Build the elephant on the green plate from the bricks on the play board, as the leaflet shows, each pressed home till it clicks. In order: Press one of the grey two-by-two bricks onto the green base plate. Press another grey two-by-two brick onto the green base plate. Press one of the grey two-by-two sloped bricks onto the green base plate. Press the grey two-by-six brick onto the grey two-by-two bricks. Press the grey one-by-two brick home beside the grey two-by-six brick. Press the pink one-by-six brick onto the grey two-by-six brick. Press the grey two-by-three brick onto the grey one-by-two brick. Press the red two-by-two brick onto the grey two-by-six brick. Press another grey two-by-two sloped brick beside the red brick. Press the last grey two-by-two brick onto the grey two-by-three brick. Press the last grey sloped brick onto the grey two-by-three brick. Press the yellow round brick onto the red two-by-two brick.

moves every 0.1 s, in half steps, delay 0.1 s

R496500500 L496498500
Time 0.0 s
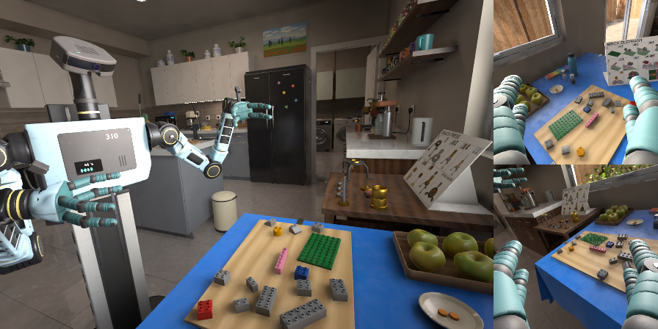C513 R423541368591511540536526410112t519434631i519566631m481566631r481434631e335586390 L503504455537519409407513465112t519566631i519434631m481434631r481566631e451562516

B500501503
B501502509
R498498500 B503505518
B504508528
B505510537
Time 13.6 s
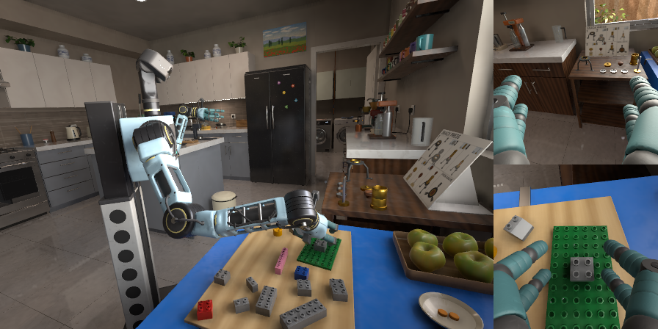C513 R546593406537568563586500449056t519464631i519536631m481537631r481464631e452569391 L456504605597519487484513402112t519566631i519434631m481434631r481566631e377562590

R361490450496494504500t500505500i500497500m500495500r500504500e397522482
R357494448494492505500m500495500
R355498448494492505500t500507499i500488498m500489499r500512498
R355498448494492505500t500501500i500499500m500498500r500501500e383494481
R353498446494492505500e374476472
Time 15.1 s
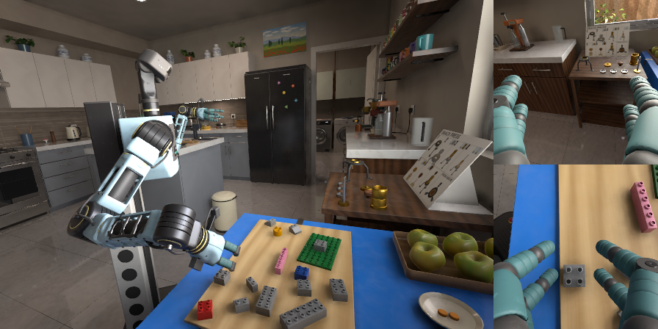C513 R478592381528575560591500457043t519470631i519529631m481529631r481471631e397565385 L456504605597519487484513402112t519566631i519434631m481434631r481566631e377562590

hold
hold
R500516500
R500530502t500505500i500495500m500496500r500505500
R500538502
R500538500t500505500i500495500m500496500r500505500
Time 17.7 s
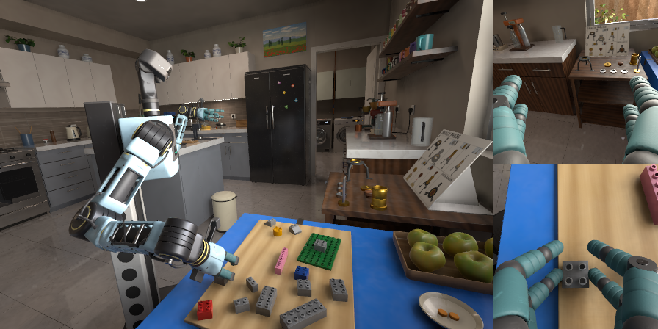C513 R478599381528575560591500458025t519479631i519520631m481521631r481477631e397566386 L456504605597519487484513402112t519566631i519434631m481434631r481566631e377562590

R535450506500502500500t500502499i500496499m500493498r500506498
R568450514500504500500t500508497i500486495m500485495r500515495
R599462521500504500500t500515495i500477491m500476490r500525490
R620478524500506500500t500517493i500474487m500469486r500531486
R630488525500506500500t500510496i500485493m500473488r500528488
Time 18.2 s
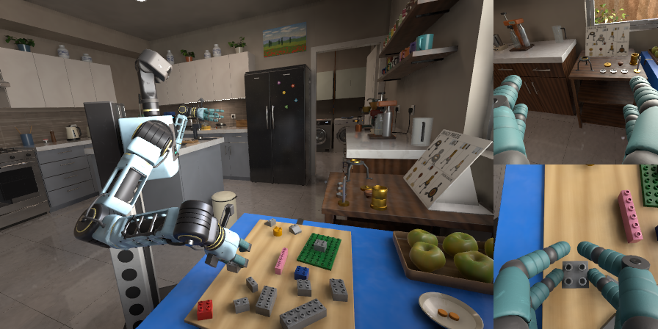C513 R489592384528576559590500456000t519490627i519505626m481520631r481478631e403565382 L456504605597518487484513402112t519566631i519434631m481434631r481566631e377562590

R634494525500508498500t500490504i500516506m500499500r500503500
R636496527500508498500i500515506m500497500r500505500
R636496527500508498500t500492504m500496500
R634496527500508498500m500494499r500507499
R632496525498508498500m500493499r500508499
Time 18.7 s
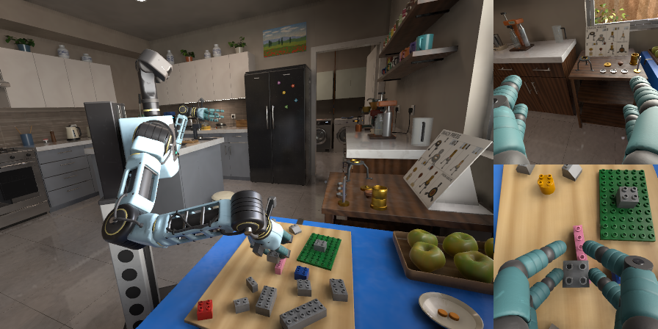C513 R516591389530575559588501453018t519482631i519516630m481522632r481478632e424564376 L456504605597519487484513402112t519566631i519434631m481434631r481566631e377562590

R624498524498508498500m500492499r500509499
R613502521498508498500m500491498r500509498
R592512516t500503499i500497499r500509497
R568524510t500509497i500488496m500484494r500516494
R543526507500504496500t500514494i500480491m500475489r500525489
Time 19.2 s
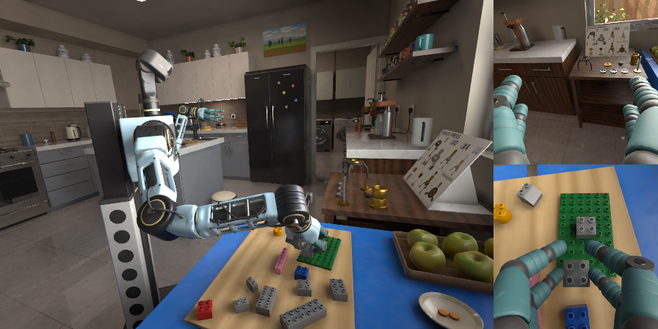C513 R539592394532576557586501450016t519484631i519516630m481522633r481479632e445559376 L456504605597519487484513402112t519566631i519434631m481434631r481566631e377562590

Rt500514494i500480490m500472487r500528487
Rt500494503i500508504m500494499r500505499
Rm500493499r500506499
Ri500511505m500492499r500507499
Rm500490498r500509498
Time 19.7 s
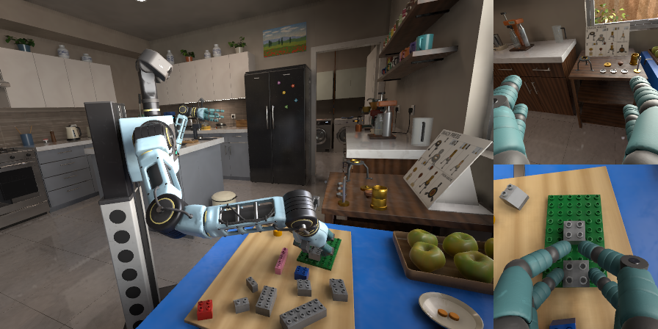C513 R543595395534575556586500449010t519486631i519512630m481522632r481478632e450559378 L456504605597519487484513402112t519566631i519434631m481434631r481566631e377562590

Rt500499500m500489497r500510497
Rm500488497r500512497
Rm500487496r500513496
Rm500486496r500514496
R496498500m500485495r500515495
Rm500484495r500516495
Rr500517494
Rm500483494r500518494
Rm500482494
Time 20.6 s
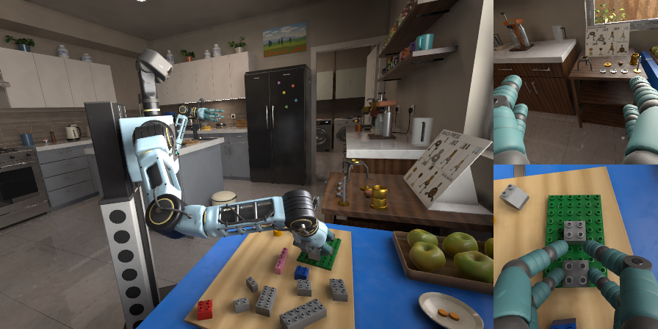C513 R543595395534575556586500448015t519484631i519516631m481521633r481479632e449560378 L456504605597519487484513402112t519566631i519434631m481434631r481566631e377562590

Rm500481493r500519493
Rm500480493r500520493
R498502498m500479492r500521492
R496506496m500478492r500522492
R496508496m500477491r500523491
R496508496m500476491r500524491
R496508498m500475490r500525490
R498510500
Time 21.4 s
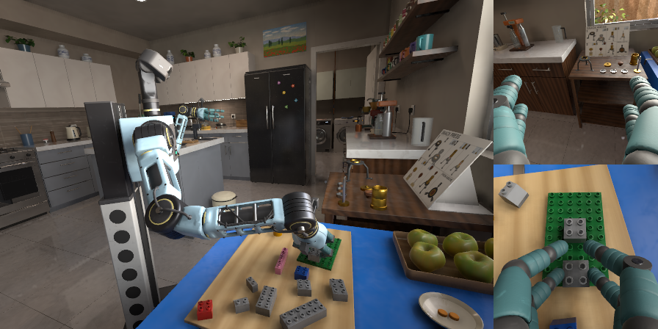C513 R542596394534575556586500449015t519484631i519516631m481521632r481479632e449560378 L456504605597519487484513402112t519566631i519434631m481434631r481566631e377562590

R498510500m500474489r500526489
R500510500m500473488r500527488
R498512500m500472488r500528488
R500516502m500472487r500529487
R500518502m500471487
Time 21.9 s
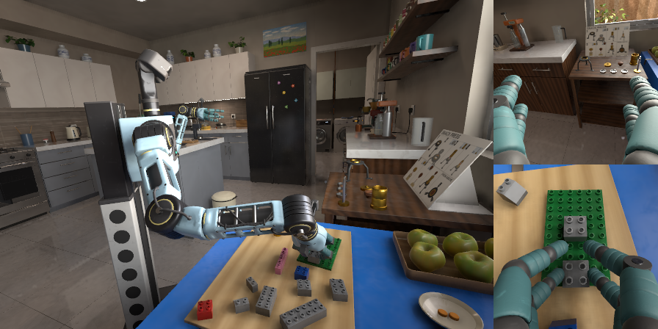C513 R542597394534575556586500448015t519484631i519516631m481521632r481479632e449560379 L456504605597519487484513402112t519566631i519434631m481434631r481566631e377562590

R500520502m500470486r500530486
R500516500m500469486r500531486
hold
R500516500m500468485r500532485
Rm500467484r500533485
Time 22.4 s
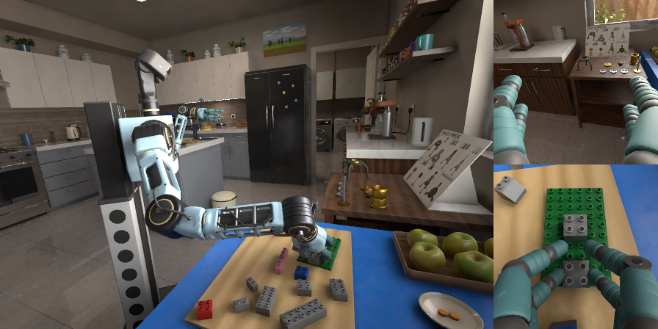C513 R542598394534575556586499448015t519484631i519516631m481521632r481480632e449561379 L456504605597518487484513402112t519566631i519434631m481434631r481566631e377562590

Rm500466484r500533484
Rm500466483r500534484
R500514502t500493500i500507500m500471485r500529486
R500508500t500481500i500519500m500483490r500517490
R500500500t500477500i500523500m500491493r500509493
Rm500494495r500505495
R498496498m500497497r500502497
Rm500500499r500499499
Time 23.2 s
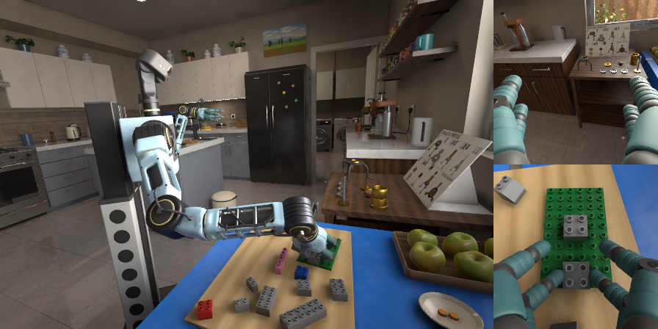C513 R543599395534576556586500448056t519463631i519535631m481522629r481479629e449561379 L456504605597519487484513402112t519566631i519434631m481434631r481566631e377562590

Rm500503500r500496500
Rm500506501r500493501
Ri500501500m500509501r500490501
Rm500513502r500487502
Rm500512502r500488502
